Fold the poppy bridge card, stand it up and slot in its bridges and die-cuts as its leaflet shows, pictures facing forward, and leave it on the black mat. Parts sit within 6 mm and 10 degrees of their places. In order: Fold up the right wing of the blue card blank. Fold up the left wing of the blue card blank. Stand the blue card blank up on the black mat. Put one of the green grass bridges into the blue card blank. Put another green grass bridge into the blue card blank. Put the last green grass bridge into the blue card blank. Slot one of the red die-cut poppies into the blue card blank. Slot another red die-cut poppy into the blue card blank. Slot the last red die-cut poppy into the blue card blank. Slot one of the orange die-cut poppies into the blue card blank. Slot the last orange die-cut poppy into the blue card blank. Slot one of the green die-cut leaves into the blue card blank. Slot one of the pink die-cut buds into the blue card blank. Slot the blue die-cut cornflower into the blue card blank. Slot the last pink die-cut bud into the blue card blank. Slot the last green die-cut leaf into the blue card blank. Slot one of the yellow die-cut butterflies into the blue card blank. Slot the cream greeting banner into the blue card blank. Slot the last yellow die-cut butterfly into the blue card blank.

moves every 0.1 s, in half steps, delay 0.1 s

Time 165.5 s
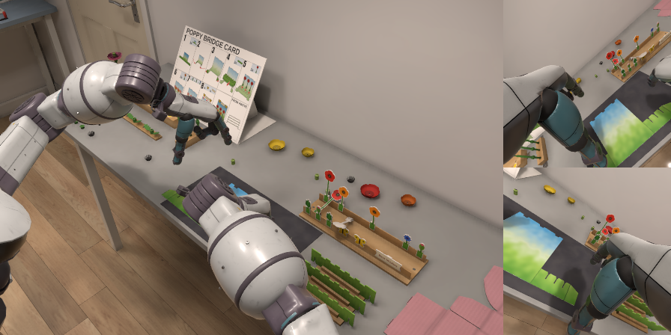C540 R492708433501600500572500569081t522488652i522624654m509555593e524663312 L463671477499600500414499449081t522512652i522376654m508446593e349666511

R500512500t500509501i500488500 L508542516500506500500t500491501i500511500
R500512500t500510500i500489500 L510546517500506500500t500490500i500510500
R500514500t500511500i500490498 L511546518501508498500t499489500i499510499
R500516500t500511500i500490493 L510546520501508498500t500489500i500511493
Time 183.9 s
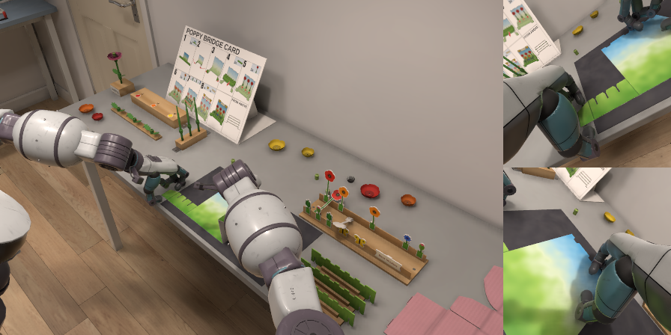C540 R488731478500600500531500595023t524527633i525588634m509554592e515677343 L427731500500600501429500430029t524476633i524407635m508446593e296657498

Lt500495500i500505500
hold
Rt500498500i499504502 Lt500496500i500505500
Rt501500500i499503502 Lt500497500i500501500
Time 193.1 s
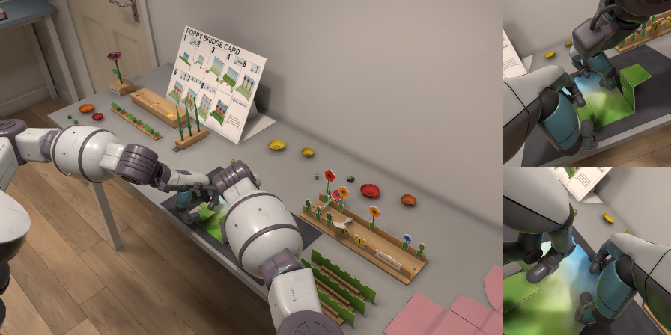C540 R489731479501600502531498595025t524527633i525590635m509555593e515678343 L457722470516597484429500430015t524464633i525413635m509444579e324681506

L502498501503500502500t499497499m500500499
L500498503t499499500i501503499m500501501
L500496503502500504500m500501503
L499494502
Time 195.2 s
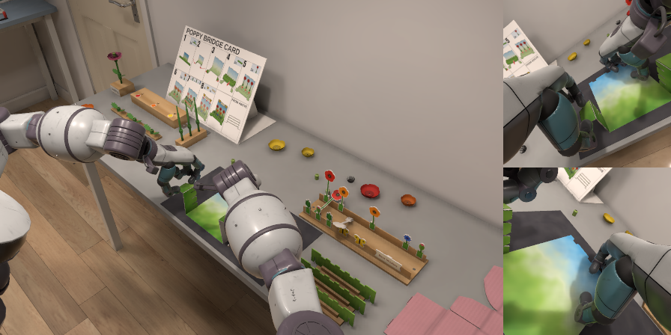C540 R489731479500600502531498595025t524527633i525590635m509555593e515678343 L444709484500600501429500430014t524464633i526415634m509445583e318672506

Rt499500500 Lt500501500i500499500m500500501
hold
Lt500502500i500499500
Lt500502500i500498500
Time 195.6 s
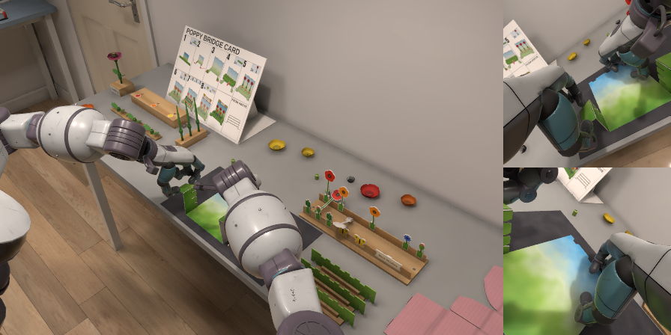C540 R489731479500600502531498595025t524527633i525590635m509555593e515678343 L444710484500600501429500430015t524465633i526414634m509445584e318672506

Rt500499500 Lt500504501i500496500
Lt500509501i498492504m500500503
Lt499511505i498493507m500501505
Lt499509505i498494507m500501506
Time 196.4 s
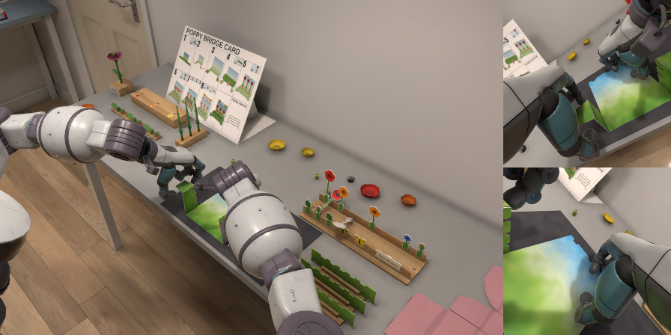C540 R489731479501600502531498595025t524526633i525590635m509555593e515678343 L444710484499600501429500430033t523479639i523404640m509446592e318672506

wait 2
R502502501
R504480505
R507450508i500501501 L502496501
R512426504500496500500i500499500e506456502 L502478501e503490502
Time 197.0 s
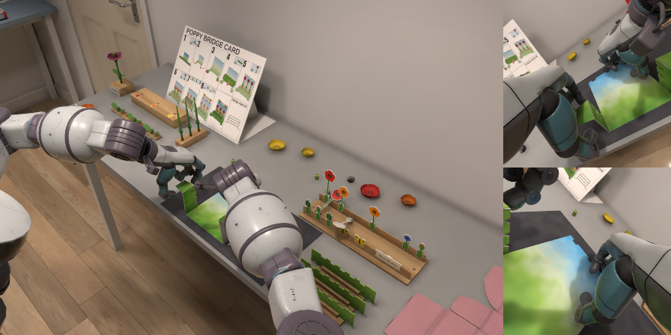C540 R489730479500600501531499595026t524527634i524591636m509555593e515677343 L444710484499600501429500430034t523479638i524405640m509446592e318672506

R516418499500490500500t500500499i500498499e509450494 L502458504
R520414493500482500500 L518454519
R522420487500476500500 L533460532
R521436488499478502500 L536472535500500500500
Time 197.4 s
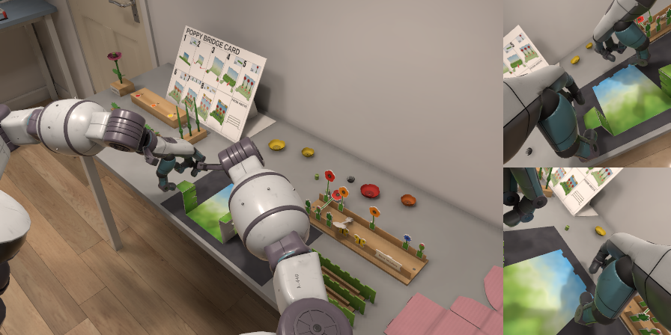C540 R492712479501600502523498597025t524527633i525590635m509555593e517668342 L445703486500600501429500430034t523479638i524405640m509446592e320671507

R517450490499482502500 L531480528
R509472494 L516492515
R502490497500496500500 L504496505
hold
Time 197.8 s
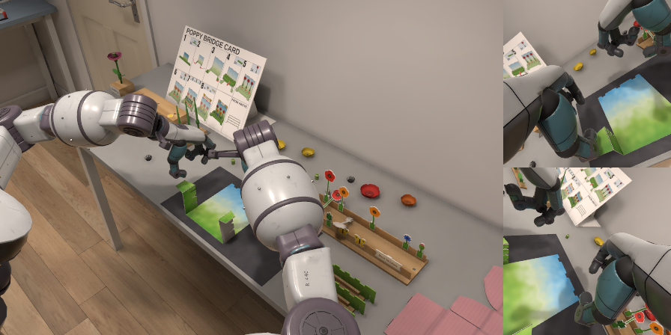C540 R496701477500600501511499599025t524527633i525590635m509555593e518663340 L452698491499600500429500430034t523479638i524404640m509446592e327673508

L500500500
Li500500501
Lt501503503i500496505m499500505
Lt503512511i501485513m499496525
Lt500523514i503474513m497471550
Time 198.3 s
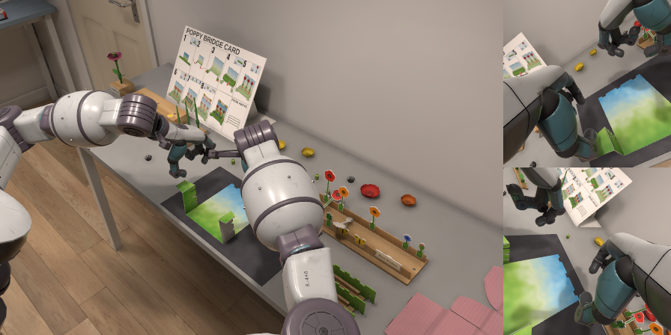C540 R496701477500600501510499599025t524527633i525590635m509555593e518663340 L452698492500600501429500430035t523480639i523403641m509446594e327673508

Lt498528510i505474508m497434554
Lt497522503i506486502m498437535
Lt499510499i504495500m501455511
Lt499504499i502497499m501479500
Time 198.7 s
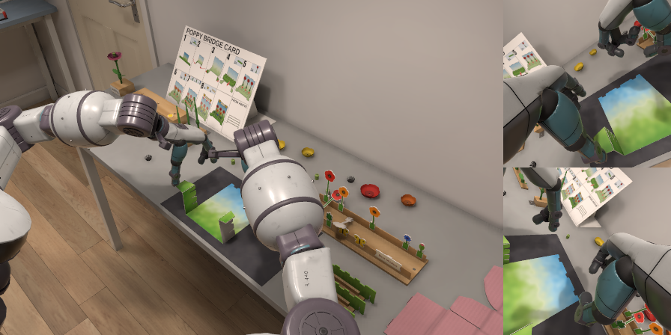C540 R496701477500600501510499599025t524527633i525590635m509555593e518663340 L452698492500600501429500430107t522510653i528373654m505391655e327673508

hold
hold
Li500499500
hold
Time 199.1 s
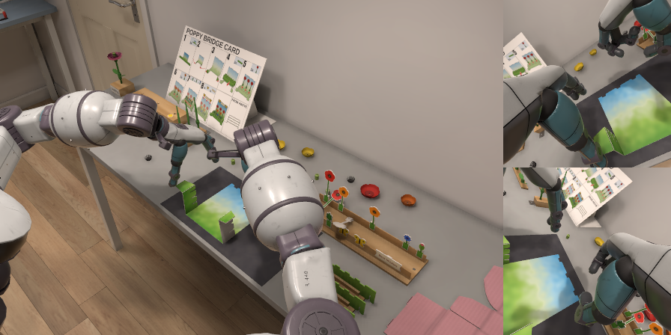C540 R496701477500600501510499599025t524527633i525590635m509555593e518663340 L452698492500600501429500430119t521514652i530370653m506370655e327673508

Rt500498504i500504506m499500505
Rt500488515i500517516m498504525
Rt502472520i501531518m497530551
Rt499467514i504530511m498558552
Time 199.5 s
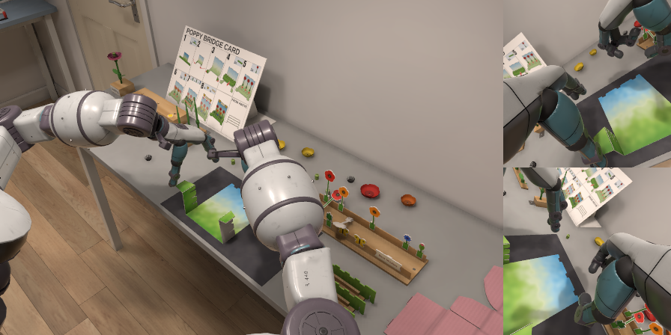C540 R496701477500600501510499599031t524523639i524596643m508554601e518663340 L452698492500600501429500430119t521514652i530370653m506370655e327673508

Rt499473504i503520502m499568534
Rt497486499i504508500m499547511
Rt498494499i503504499m500523501
hold
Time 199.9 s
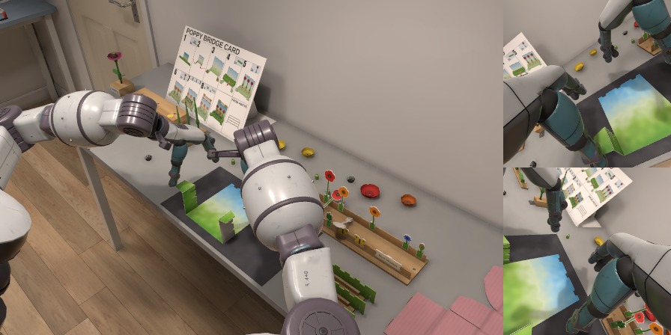C540 R496701477500600501510499599116t523488652i528628654m506623655e518663340 L452698492500600501429500430119t521514652i530370653m506370655e327673508

hold
R500500497495494506500t500503501i500499500m500498500 L500500503493514500500t500498501i500502501m500502500
R499498492493486512500t499506501i500497500m500495500e500500500 L501500506484526501500t500495501i500505501m500505500
R498498489494482515500t499509501i500494500m500491500 L501500508483530500500t500492501i500508501m500508500
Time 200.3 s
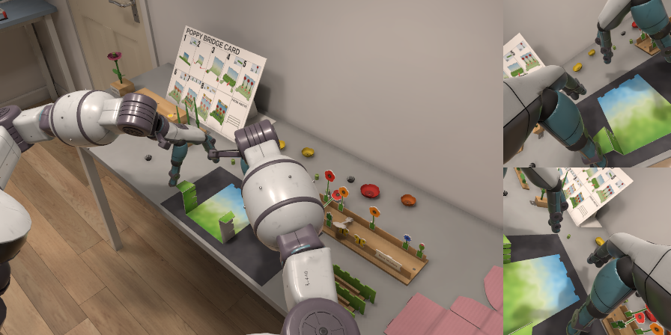C540 R496701476498600500508500600119t522487652i530625655m506629655e518663340 L452698491500600499426499433119t521514652i530371654m506370655e325672508

R500498487492482517500t500510501i500495499m500490500 L502500507481530498500t500490501i500509500m500510500
R498500489492482517500t500510500i500496498m500489500 L501500508480530500500t500489501i500510500m500511500
R498500489491484516500t500510500i500495499m500489500 L501500508480532500500i500510500m500511500
R500500490491484516500t500510500i500493500m500489500 L502500507481532498500t500496499i500510500m500511500
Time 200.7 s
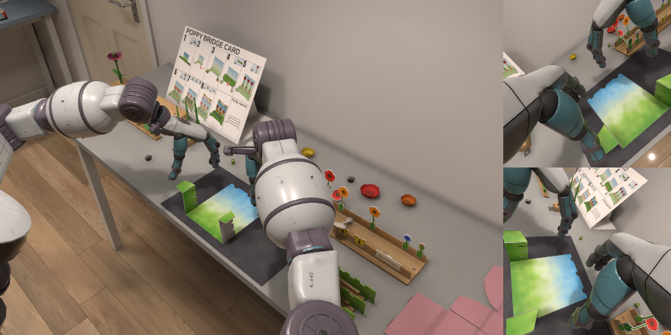C540 R494701474487599494494505600097t522499654i530616655m506618655e518666341 L452698492497599485413490452100t521503654i530382655m506382654e321670507

R498500489492482517500t500510500i500491500m500489500 L502500507483530500500t500498498i500511500m500511500e502496501
R498500489492482517500t500510500i500490500m500489500 L502500507483530500500t500495499i500511500m500511500
R498500489491484516500t500509500i500490500m500489500 L502498507481530498500t500492500i500511500m500511500
R497500490491484516500t500509500i500490500m500489500 L502502507480530500500t500490500i500511500m500511500
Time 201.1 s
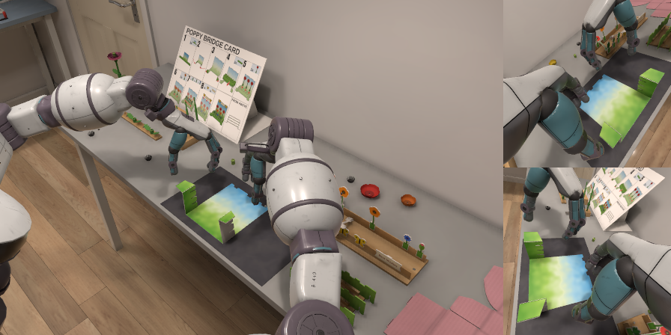C540 R494701471476596486480509598073t521512654i530606655m506604655e516669343 L452698493492596474404485476080t521496653i530396655m506396655e321670507

R497500490491482516500t500509500i500489500m500489500 L502502507482530501500t500489500i500511500m500511500
R499502492491482516500t500509500i500489500m500489500 L504502505482530501500t500490500i500511500m500511500
R500500490491482516500t500509500i500489500m500495500 L504500505482530501500t500490500i500505500m500505500
R498500489491484516500t500508500i500494500m500496500 L504502505482530501500t500489500i500505500m500505500
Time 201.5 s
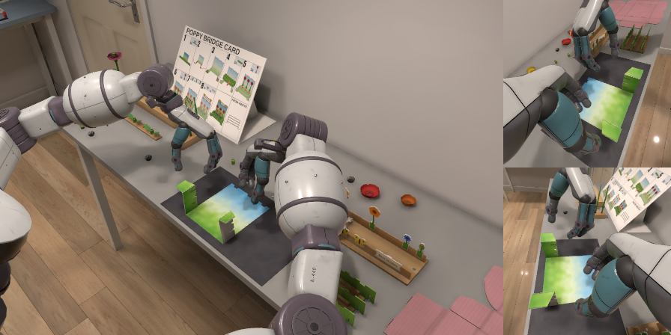C540 R493700468468592476466512593048t521522654i530593655m506590655e514671348 L452698494484592463401483501054t521484653i530410655m506409655e327674508

R496500489491484516500t500503500i500496500m500498500e488500526 L504502505483530502500t500489500
R497502490491482516500m500499500 L505502504483530502500t500498500i500504500
R497500490491482516500t500504499i500495499m500497499 L505502504482530501500t501489498i500509498m500506499
R496504492491482516500t500502500i500499500m500499500 L505502504482532501500t500498500i500500499m500501500
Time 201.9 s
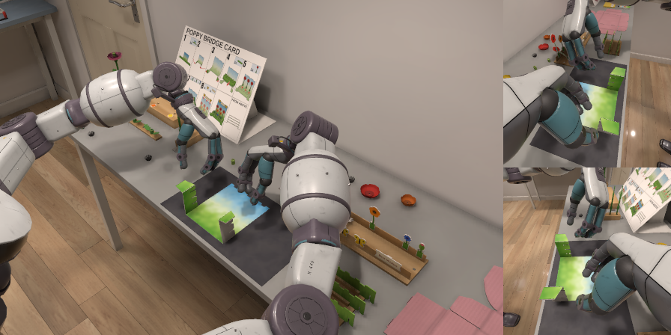C540 R492700465460586467453512587037t521528654i530586655m506586655e511672354 L452698494474586456405484526038t521473653i530415655m506414655e337680508

R496504492491482516500 L505502504483532502500t500497500i500500499m500501500
R496504492491482516500m500501500 L503504502483530502500i500495501m500497500
R495504494491482516500 L504504501483530502500
R494504495491484516500 L504504501483530502500m500499500e562512497
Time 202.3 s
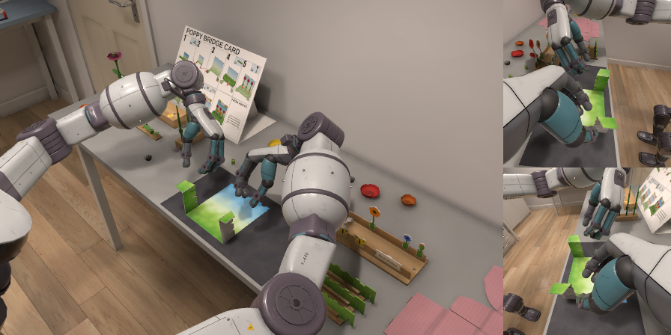C540 R491700463456578456440511579034t521530654i530585655m506585654e507674361 L453698495463579452413489549033t522470653i530417654m506416654e349685508

R492510497492484514500 L506506499483530502500
R482526494496488509500 L505516494486526502500
R470542493496494505500 L506530485489522502500
R471542496 L508544473
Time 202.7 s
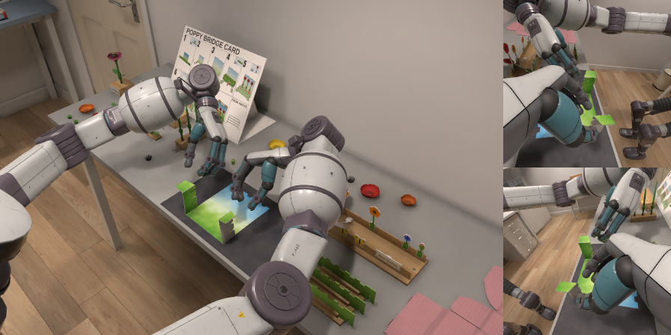C540 R488703461453571448431508572034t521530654i530585655m506585654e502676368 L453700495452573451426496567034t522469653i530415654m506415654e360688507

R479532502e499516494 L508550469499504502500
R488518503 L502532481
L500512493
hold
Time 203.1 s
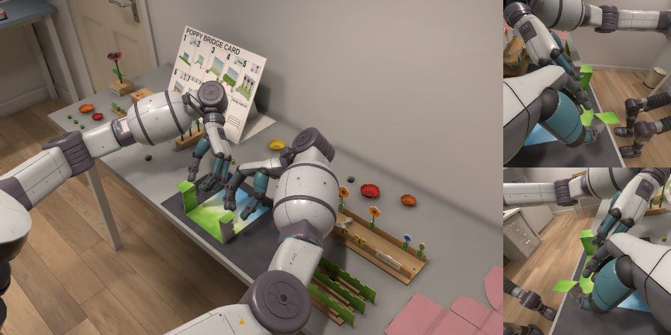C540 R483710461453570446430508571034t521530654i530585655m506585654e502681367 L454709490449571452430498571034t522469653i530415654m506415654e362693505

R500500500
R498504499t500503500i500497500m500499501 L498502499t500498500i500501500m500501500
R488516489t500506500i500494500m500496501 L490514490t500495500i500504500m500505500
R481526478m500495500 L482528481502500501500
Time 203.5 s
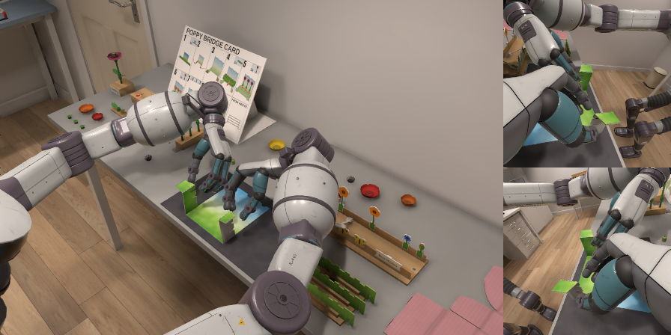C540 R483710461453570446430508571033t521531654i530584655m506585654e502681367 L454709489449571452430498571034t522469653i530415654m506415654e362693505

R479530474498500499500t500504499i500497499m500498499 L480534477503498502500t500496500i500504500m500504500e467504500
R480528477t501511497i500493498m500496498 L481530478t500497500m500501500e469502502
R483524482t500501500i501500500m500498500 L482524484t501488497i500507498m500503499
R488520486i500501501 L484520488499500502500t499500500i500499500m499500500
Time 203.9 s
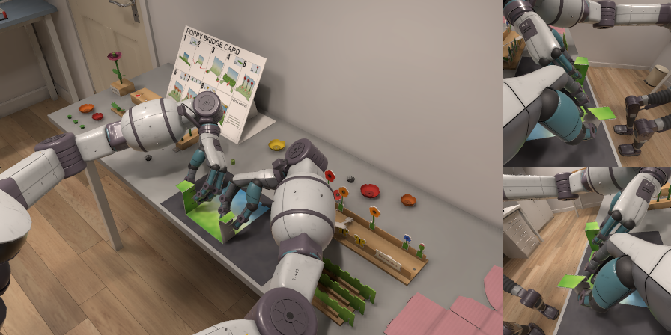C540 R479716456454570446430509571020t522538653i530578654m506581654e504686361 L450715485448572453430496571024t522464653i530420654m506420654e356694505

R495510494 L493510492t500495498i500504499m500503499
Lt499505501i500498501m500500501
L500500500
hold
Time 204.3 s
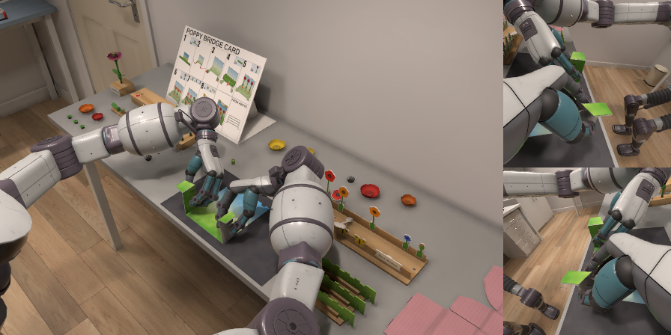C540 R477719454454570446430509571021t522537653i530579655m506579654e505689358 L448718483448571453430495571016t522459652i530423654m506422654e353695505

Rt500502500i500497500m500498500 Lt500501501i500500501m500502500
Rt500505500i500494500m500495500 Lt500497501i500504501m500505500
Rt500505500i500493500m500495500 Lt500496500i500505500m500506500
Rt500505500i500493500m500495500 Lt500495500i500507500m500506500
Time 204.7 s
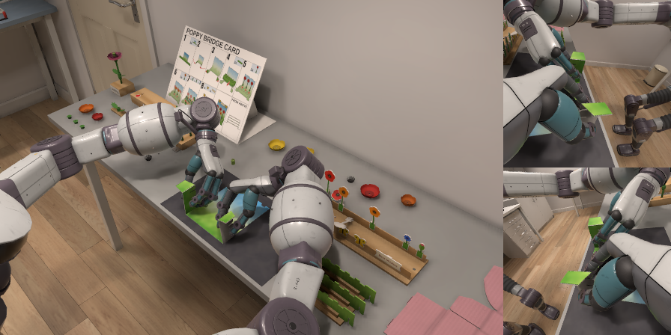C540 R477719454454570446430509571017t522539653i530576655m506577655e505689358 L448718483448571453430495571019t521462653i530422655m506423655e353695505

Rt500505500i500493500m500495500 Lt500495500i500507500m500506500
Rt500505500i500493500m500495500 Lt500496500i500506500m500506500
Rt500505500i500494499m500495500 Lt500495500i500507500m500506500
Rt500505500m500495500 Lt500495500m500505500
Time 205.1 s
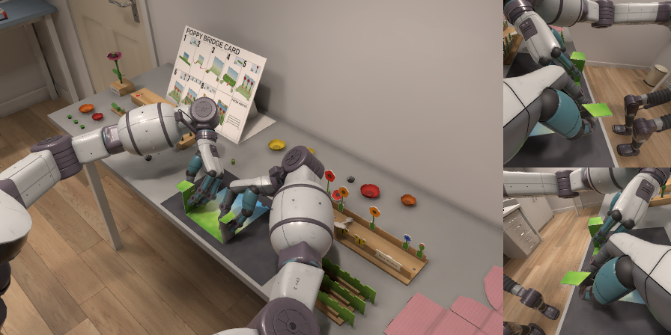C540 R477719454454570446430509571003t522545654i530568655m506571655e505689358 L448718483448571453430495571005t521456653i530430655m506431655e353695505

Rt500501499i500497499m500499500 Lt500495500i500504499m500501499
Rt500506498i500494498m500499499 Lt500496498i500504498m500502498
R498500499t501511496i500490497m500498498 Lt501491496i500507497m500504497
Rt501515495i499489496m500497498 Lt501487495i499510496m500506497
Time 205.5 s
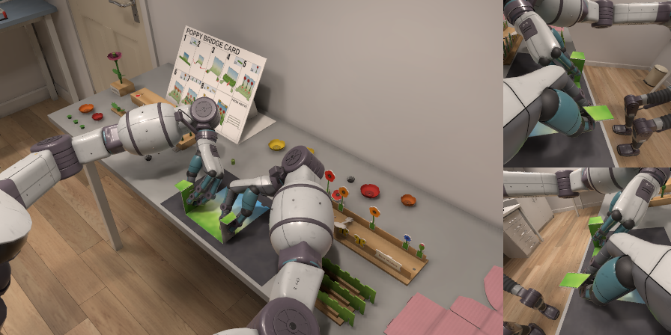C540 R477719454454570446430509571000t522546653i530565655m506568655e505689358 L448718483448571453430496571000t521453654i530434655m506433655e353695505

Ri499490496
Rt501515495i499490496m500497498
hold
hold
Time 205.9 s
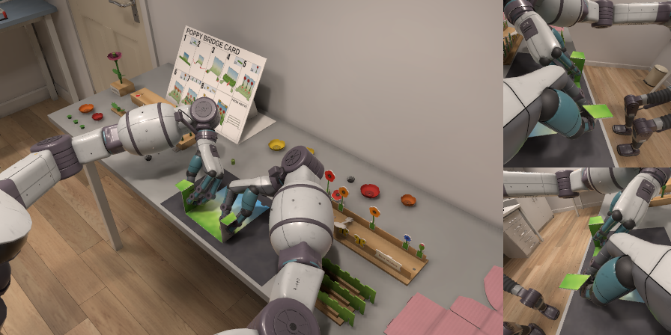C540 R477719454454570446430509571000t521548653i529564655m506567654e505689358 L448718483448571453430496571000t521453653i529435654m505434654e353695505

R500494500 L500492500
R500486500501500498500 L500486500501500498500
R500480500510500490500 L500480500511500488500
R500478500522500481500e523478470 L499480502520500480500
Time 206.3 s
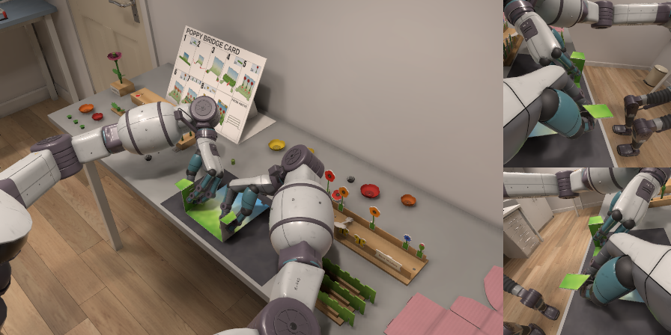C540 R477718454454570446431509571000t521548653i529564655m506567653e505689358 L448716483448571453430496571000t521453653i529435654m505434654e353695505

R501478498527500478500e526474465 L499478502524500475500
R504482501525500476500 L500482503524500475500
R505488506525500476500 L502486507524500475500
R506488509527500478500 L506490509524500475500
